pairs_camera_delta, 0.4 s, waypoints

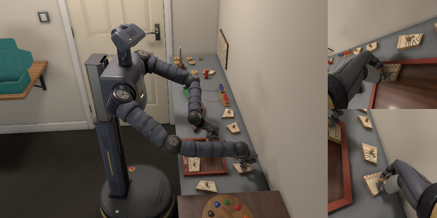R 413 288 1579, 5 82 57, 63 -47 62, 6, tips 15 31 124, 16 60 125, 6 44 74, -10 41 66, -22 39 59. L 275 176 1738, 10 82 56, -85 36 -38, 1, tips 15 -36 124, 16 -58 125, 6 -45 63, -10 -43 56, -22 -42 51. Base. Camera 1976, -5 -82 -57

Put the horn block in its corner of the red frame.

R: position x=+0 y=+0 z=-1 rotation rx=+0.0 ry=+0.0 rz=+0.0 grip=-3 thumb thumb_x=+0 thumb_y=+2 thumb_z=+0 index index_x=+0 index_y=-4 index_z=-1 middle middle_x=+0 middle_y=+0 middle_z=+0 ring ring_x=+0 ring_y=+0 ring_z=+0 little little_x=+0 little_y=+0 little_z=+0 | L: position x=+1 y=+1 z=+1 grip=+1 thumb thumb_x=+0 thumb_y=+2 thumb_z=+0 index index_x=+0 index_y=-2 index_z=+0 middle middle_x=+0 middle_y=+1 middle_z=+1 ring ring_x=+0 ring_y=+0 ring_z=+0 little little_x=+0 little_y=+0 little_z=+0 | base forward=+0 left=+0 turn_left=+0.0
